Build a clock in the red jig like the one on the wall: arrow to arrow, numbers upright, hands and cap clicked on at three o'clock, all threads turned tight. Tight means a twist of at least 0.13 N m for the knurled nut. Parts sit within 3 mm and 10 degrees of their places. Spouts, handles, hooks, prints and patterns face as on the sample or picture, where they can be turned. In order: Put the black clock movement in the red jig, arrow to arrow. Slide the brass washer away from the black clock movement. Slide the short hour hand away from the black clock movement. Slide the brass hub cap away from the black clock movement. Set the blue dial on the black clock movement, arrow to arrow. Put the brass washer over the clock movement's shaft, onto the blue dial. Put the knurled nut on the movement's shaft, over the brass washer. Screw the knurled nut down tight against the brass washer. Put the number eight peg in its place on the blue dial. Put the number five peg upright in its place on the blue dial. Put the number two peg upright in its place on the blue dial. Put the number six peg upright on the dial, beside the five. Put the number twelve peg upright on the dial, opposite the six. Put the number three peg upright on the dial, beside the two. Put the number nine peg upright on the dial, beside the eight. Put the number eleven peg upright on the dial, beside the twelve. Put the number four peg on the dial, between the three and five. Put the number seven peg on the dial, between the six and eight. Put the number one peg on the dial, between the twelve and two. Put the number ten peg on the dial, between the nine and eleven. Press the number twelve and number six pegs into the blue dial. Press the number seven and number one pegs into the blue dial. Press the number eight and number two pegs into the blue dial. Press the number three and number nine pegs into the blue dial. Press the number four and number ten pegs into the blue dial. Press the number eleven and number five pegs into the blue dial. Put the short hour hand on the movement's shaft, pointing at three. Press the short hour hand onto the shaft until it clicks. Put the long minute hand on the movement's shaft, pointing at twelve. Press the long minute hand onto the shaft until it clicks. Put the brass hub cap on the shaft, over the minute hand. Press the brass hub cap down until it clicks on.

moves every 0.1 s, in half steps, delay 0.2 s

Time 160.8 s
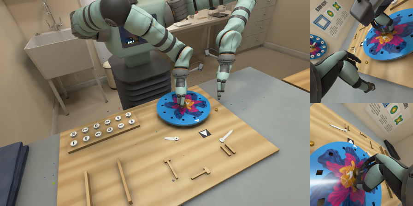C538 R517609381500600501475501403009t514524590i516552591m505538553e469517386 L556602390500600500527500596048t513502603i512420605m505463562e596521467

R500496503499496499500t500499500i500501500
R500496503500490500500
R499496501500480500500t500498500i500501500
R497496500500450500500t500497500i500502499
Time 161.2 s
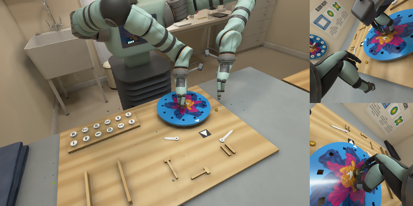C538 R517609381500600500479500402011t514523591i516554592m505538553e468517386 L556602390500600500527500596048t513502603i512420605m505463562e596521467

R499498499500414500500t500496500i500503499
R499498499500396500500t499496500i500504500
R499498501500390500500t500499500i499504500m500499503
R499498501501388499500m500500505e414518452
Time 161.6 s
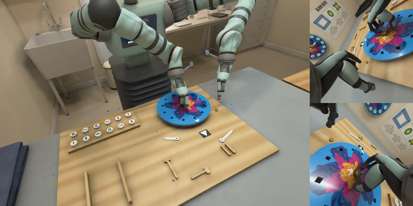C538 R518609380500600500535500406016t513519591i516557591m505538553e457518377 L556602390500600500527500596048t513502603i512420605m505463562e596521467

R499498501501388499500i499501500m500500505
R499498501500388500500m500500505e447494481
R499498501501388499500m500499504e490462507
R501498504503388497500m500499504
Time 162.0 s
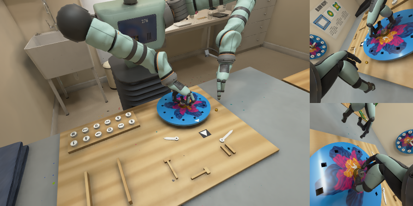C538 R518609381499600500589501454017t514519591i515560591m505537558e444520370 L556602390500600500527500596048t513502603i512420605m505463562e596521467

R504494502502390496500e597432568
R504490499500390497500e590472558
R499492501499388501500
R496496504500388503500e517564486
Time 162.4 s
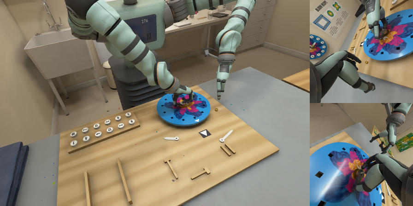C538 R519609381501600500589499546016t514519591i514560591m505536562e455508380 L556602390500600500527500596048t513502603i512420605m505463562e596521467

R496500504501390501500e504590472
R493500496499392501500
R496496501499392501500e552572520
R498496507500424500500
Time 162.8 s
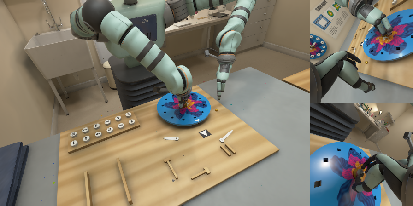C538 R518609381501600500524500597016t514519591i514560591m505536562e461521379 L556602389500600500527500596048t513502603i512420605m505463562e596521467

R498496504501470501500
R497496503
hold
hold
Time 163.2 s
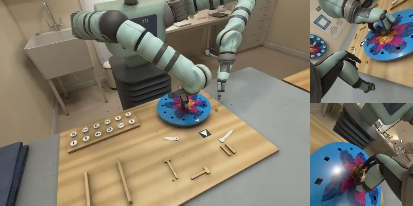C538 R519609381500600500490500599016t514519591i514560591m505536562e466528381 L556602390500600500527500596048t513502603i512420605m505463562e596521467

hold
R497496503499502499500t501504500i500496500
R497496503499506499500t501505500i500495500
R497498503500512500500i500495500
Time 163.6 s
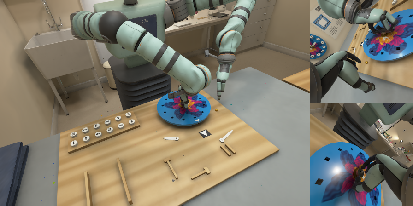C538 R519609381500600500490500600015t514520591i514559591m505536562e466527381 L556602390500600500527500596048t513502603i512420605m505463562e596521467

R497498500500526500500t500503500i500496500
R497498500500560500500t500499499i500499499
R497496500500592500500t500502498i501496498m500500498
R497496500500608500500t500505497i501494497m500500497
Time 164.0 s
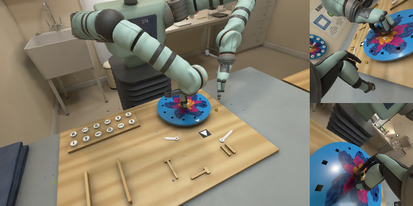C538 R519609381500600500515500599010t514523591i515555592m505536562e461525378 L556602390500600500528500596048t513502603i512420605m505463562e596521467

R497496500500612497500
R497494500500612497500t501507498i501493498m500500497
R497494500501612499500
R499496501500612500500t501507498m500500497
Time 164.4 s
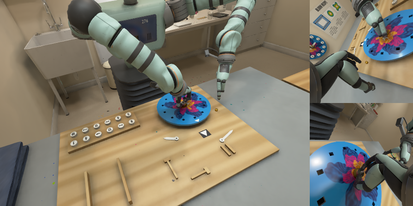C538 R519609381500600500583500556009t514524590i515553591m505536559e449514373 L556602390500600500528500596048t513502603i512420605m505463562e596521467

R496496501500612500500i501493497
R496496501500612500500
R496498501500612500500m500500497e557478543
R497498500499612499500e558494538
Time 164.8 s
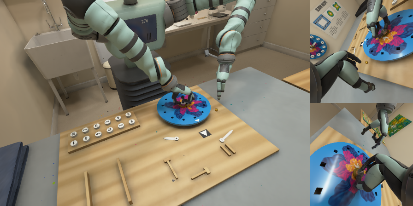C538 R518609380500600501597500474008t514524591i515553592m505536556e451506378 L556602390500600500527500596048t513502603i512420605m505463562e596521467

R497498503497612500500e550514527
R494498503500610503500
R496498501501610501500t502508497m500501499e557520537
R498498504499612501500e549538525
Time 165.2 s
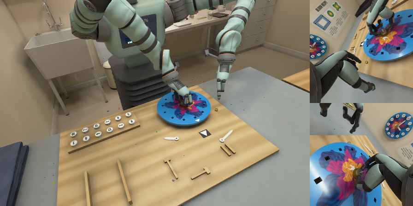C538 R518609380500600501545500411008t514524591i515553592m505536554e463506386 L556602390500600500527500596048t513502603i512420605m505463562e596521467

R498498504499604501500
R498498504500564500500
R500496503500524500500
hold
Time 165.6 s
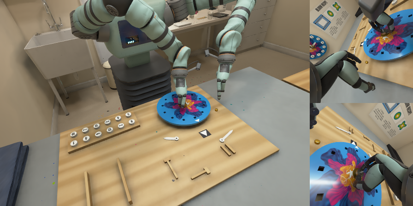C538 R518609381500600500478500403009t514524591i515553592m505537553e472511392 L556602390500600500527500596048t513502603i512420605m505463562e596521467

hold
R499498501500496500500t501506498i501494498
R499500501500494500500t500502499i500498499
R499498501500488500500t500499500i500501500
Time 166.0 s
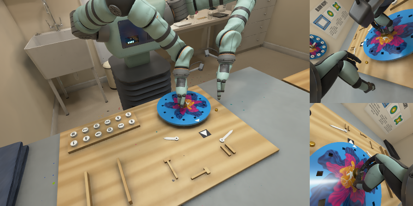C538 R518609381500600500476500403009t514524591i515553592m505537553e473512393 L556602390500600500528500596048t513502603i512420605m505463562e596521467

R499498501500474500500t500498500i500501500
R499498499500440500500t500497500i500502500
R499498499500406500500t500497500i500502499
R497498500499392499500t499496500i499504500
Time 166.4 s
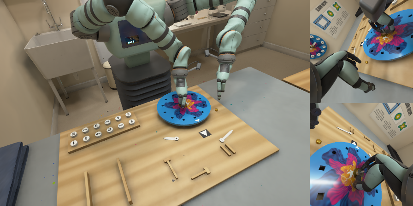C538 R518609381500600500493500400011t514522591i514555592m505537553e471511391 L556602390500600500527500596048t513502603i512420605m505463562e596521467

R497498500500390497500
R499496501501388499500t500499500m500499504
R500496500500388500500m500500505e429510460
R500498500500390500500t500501500m500500505
